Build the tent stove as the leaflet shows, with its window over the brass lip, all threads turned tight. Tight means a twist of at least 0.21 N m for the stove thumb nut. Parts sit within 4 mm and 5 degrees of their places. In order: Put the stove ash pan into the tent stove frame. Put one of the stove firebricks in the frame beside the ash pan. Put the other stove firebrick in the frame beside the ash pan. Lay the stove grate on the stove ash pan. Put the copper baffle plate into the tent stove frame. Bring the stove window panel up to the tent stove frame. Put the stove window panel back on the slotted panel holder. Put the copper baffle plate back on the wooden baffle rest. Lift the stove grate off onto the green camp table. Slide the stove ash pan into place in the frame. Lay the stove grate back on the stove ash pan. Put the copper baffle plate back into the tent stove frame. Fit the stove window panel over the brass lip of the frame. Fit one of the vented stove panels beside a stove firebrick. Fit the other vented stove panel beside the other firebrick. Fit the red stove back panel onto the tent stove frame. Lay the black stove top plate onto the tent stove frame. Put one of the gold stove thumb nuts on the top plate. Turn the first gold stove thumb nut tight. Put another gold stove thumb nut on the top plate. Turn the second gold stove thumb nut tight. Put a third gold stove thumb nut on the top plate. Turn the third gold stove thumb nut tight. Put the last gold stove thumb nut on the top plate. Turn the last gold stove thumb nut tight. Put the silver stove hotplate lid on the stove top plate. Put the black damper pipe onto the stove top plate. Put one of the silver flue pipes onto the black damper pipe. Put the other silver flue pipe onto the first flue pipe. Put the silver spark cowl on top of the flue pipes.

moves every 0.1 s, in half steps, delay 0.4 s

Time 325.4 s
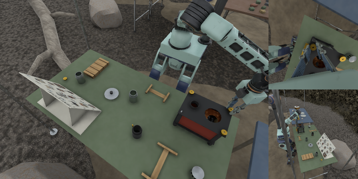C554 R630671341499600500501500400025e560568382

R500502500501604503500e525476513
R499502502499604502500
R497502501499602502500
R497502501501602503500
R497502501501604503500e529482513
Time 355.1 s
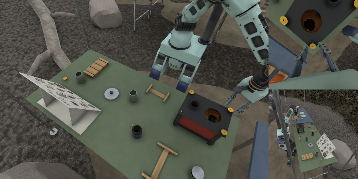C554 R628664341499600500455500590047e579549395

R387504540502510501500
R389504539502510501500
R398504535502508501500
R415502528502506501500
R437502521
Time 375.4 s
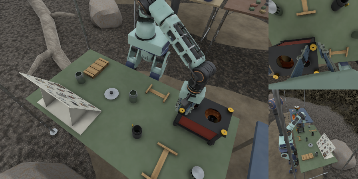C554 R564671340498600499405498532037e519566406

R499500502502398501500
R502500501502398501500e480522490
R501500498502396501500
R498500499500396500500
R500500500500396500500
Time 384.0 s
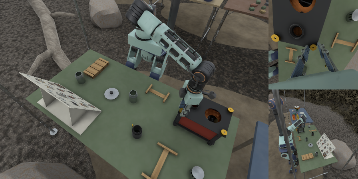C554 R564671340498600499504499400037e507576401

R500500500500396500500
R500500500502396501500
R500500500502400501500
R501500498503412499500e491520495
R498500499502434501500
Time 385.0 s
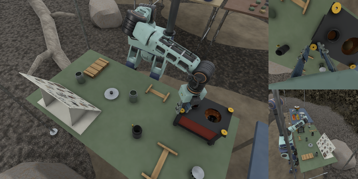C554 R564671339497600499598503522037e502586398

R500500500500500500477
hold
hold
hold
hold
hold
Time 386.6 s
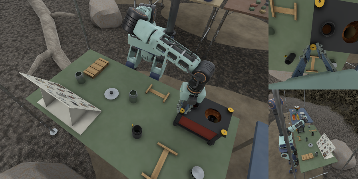C554 R564671339498600499596502473025e503583399

R502500501498604499500
R502502501498606499500
R502502501498604499500e514480507
R502502501498602499500
R502502501497604501500
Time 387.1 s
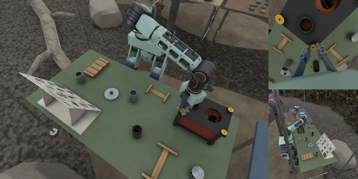C554 R564671340497600499532500405025e506579400

R502502501497604501500e516482508
R500502500497604501500
R500502500497604501500
R500502500497602501500
R500502500497604501500e520482508
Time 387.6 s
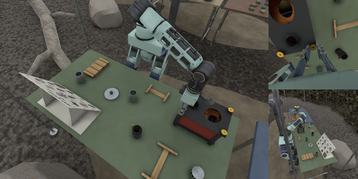C554 R564671340498600499440498420025e511573402

R500502500497604501500
R500502500499604502500
R500502500499604502500
R500502500497604501500e523486508
R500502500497604501500
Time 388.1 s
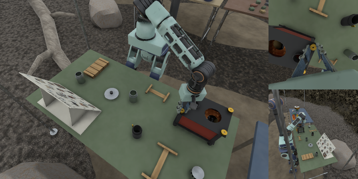C554 R564671340498600499400498504025e516568404

R500502500497602501500
R499502502497604501500
R499504502497604501500
R497504501499602502500e521492507
R497504501499588502500
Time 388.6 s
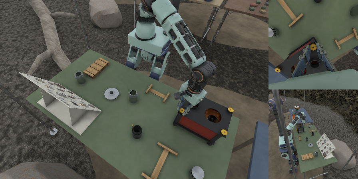C554 R565671340498600499447500585025e522564407

R497504501499568502500
R499502502499538502500
hold
hold
R499502502500496500512
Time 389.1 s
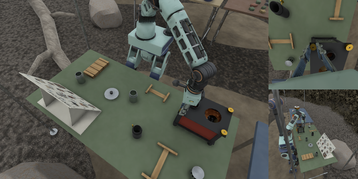C554 R565671339498600499536501593025e529561409

R499502502500488500500
R500502500499474502500
R500500500499456502500
R500500500500430500500
R498498499501408498500
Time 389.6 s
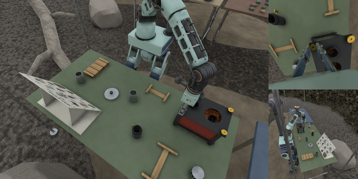C554 R564671340498600500550501586028e530561409

R500498500503400499500e469514491
R500500500502396501500
R500500500502396501500
R501500498501396498500
R501500498501396498500e470516489
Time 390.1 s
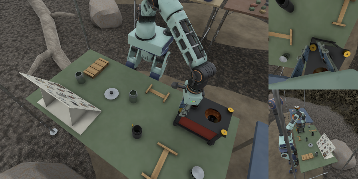C554 R564671340498600499501501600037e527562409

R500500500502394501500
R500500500502396501500
R500500500503396499500
R498500499503396499500e473520491
R500500500500396500500
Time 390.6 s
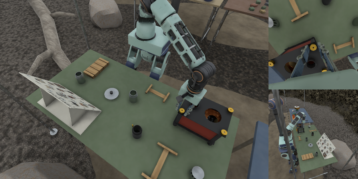C554 R564671340498600499418499557037e519565406

R500500500500398500500
R500500500502396501500e478522491
R500500500502396501500
R500500500502396501500
R500500500502396501500
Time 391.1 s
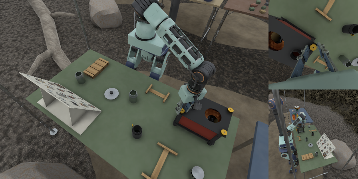C554 R564671340498600499406498465037e513570403

R501500498501396498500e480524492
R500500500503394499500
R500500500502396501500
R500500500500396500500e485520494
R500500500500396500500
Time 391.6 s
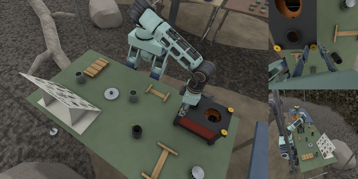C554 R564671340498600499476498403037e508575401

R500500500502394501500
R502500501502396501500e488522494
R500500500502396501500
R498500499500398500500
R500500500500414500500
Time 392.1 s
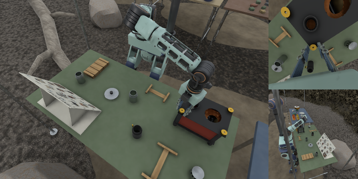C554 R564671340498600499567500426037e504581400

R500500500500434500500e493516496
R500500500502462501500
hold
R500498500500498500500
R500500500
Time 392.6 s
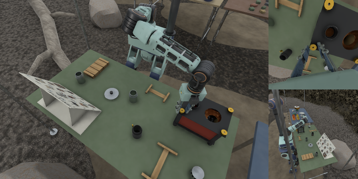C554 R564671340498600499600502508037e502585398

R500500500500500500477
hold
hold
hold
hold
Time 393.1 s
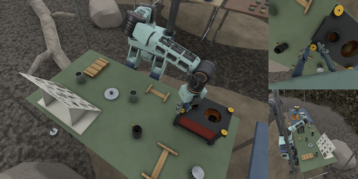C554 R564671340498600499597503525037e501587398

hold
R500500500500504500500
R500500500498524499500
R500500500498548499500
R500500500498574499500
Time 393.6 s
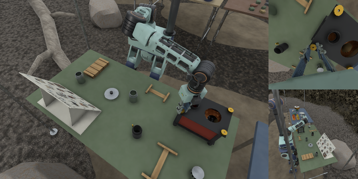C554 R564671340497600499597503525025e501587398

R500500500500594500500e507486504
R500500500500600500500
R500500500498604499500
R500500500498604499500e509482505
R500500500498604499500
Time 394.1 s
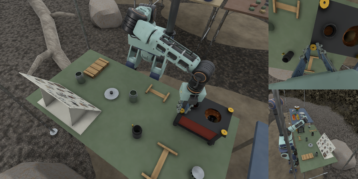C554 R564671340498600499598502483025e502584399

R500502500498602499500
R500502500497604501500e512482506
R500502500497604501500
R500502500498604499500
R500502500498604499500
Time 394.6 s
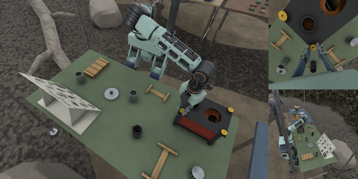C554 R564671340498600499542500409025e505580400

R500502500497604501500e517482507
R500502500499604502500
R500502500499604502500
R499502502497604501500
R499502502497604501500e519480507
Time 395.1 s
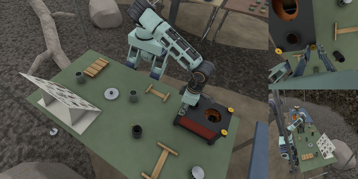C554 R564671339498600499450498414025e509574402

R499502502499604502500
R500502500500604500500
R499502502499604502500
R499502502499604502500e523486508
R499502502499604502500
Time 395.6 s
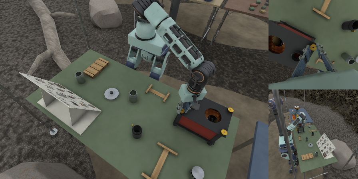C554 R564671339498600499400498492025e514569404

R499502502499604502500
R499504502497602501500
R499504502497602501500e522488509
R499504502499604502500
R499504502499602502500
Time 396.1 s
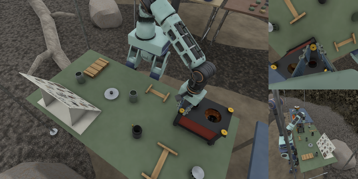C554 R564671339498600499438499578025e520565406

R499504502499586502500
R499504502499566502500
R499504502499538502500
hold
hold
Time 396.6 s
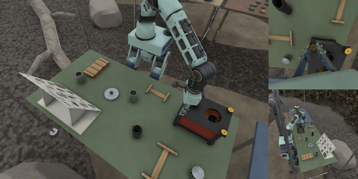C554 R564670339498600499527501596025e527562409

R499504502499494502512
R499504502499488502500
R499502502500474500500
R501500498500456500500e483506493
R500500500500430500500
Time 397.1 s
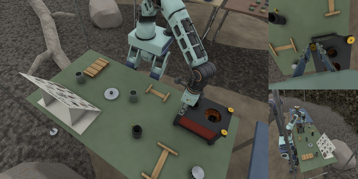C554 R564670339498600499549502587025e530561410

R500500500502408501500
R500498500502398501500
R503500499503396499500
R500500500503396499500e468516488
R501498498501396498500
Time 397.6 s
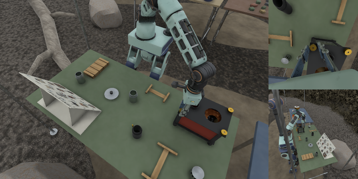C554 R564671340498600499508501600037e527562409

R500500500500396500500
R500500500502396501500
R500500500502398501500e474520489
R500500500503396499500
R500500500503398499500
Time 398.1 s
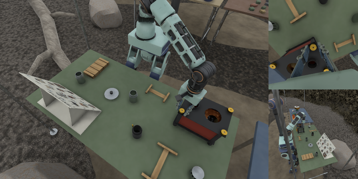C554 R564671340498600499422499563037e520565406

R500500500502396501500
R500500500500396500500
R500500500501396498500e475522492
R500500500503398499500
R500500500502398501500
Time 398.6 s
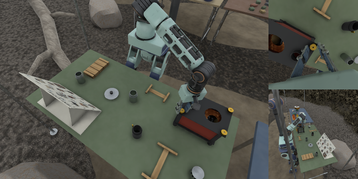C554 R564671340498600499404498471037e514570404

R500500500500396500500e484520492
R500500500500394500500
R498500499502396501500
R503500499502396501500e486524493
R500500500502396501500
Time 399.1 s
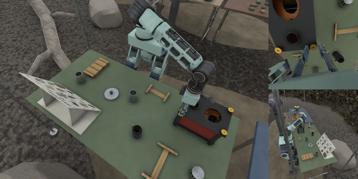C554 R564671340498600499469498405037e509574402

R498500499502398501500
R502498501500396500500e487518495
R502500501501396498500
R498500499502396501500
R501500498502398501500e492524494
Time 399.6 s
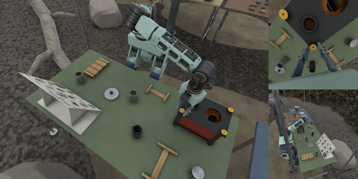C554 R564671340498600499561501421037e505580400

R502500501500414500500
R498500499500434500500
R500500500500462500500
hold
hold
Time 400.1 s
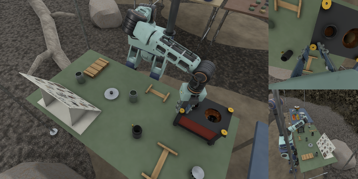C554 R565671340498600499600502504037e502586398

hold
R500500500500500500477
hold
hold
hold
hold
